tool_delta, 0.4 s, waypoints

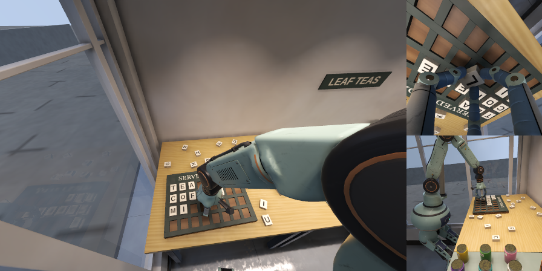R 20 598 237, -4 100 4, -95 -2 -30, 28, tips 0 -23 146, 16 10 145, -21 12 146. Base. Camera 671, 0 66 75, 100 0 0

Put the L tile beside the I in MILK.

R484558514498498459485t500509496i498498499m507489495 B500500500
